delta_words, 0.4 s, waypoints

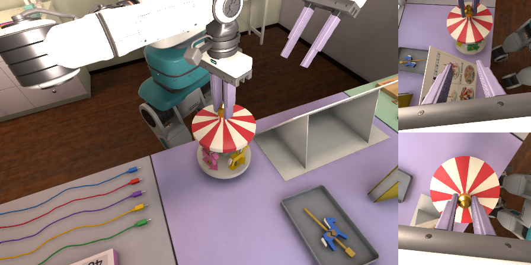R 26 400 427, 0 100 -1, -63 1 78, 28. L 218 317 517, -45 84 -30, -56 0 83, 52. Base. Camera 629, -7 75 66, 100 9 0

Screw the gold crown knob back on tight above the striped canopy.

R up 2 ccw 19 open 12 L near 1 tipaway 0 B500500500
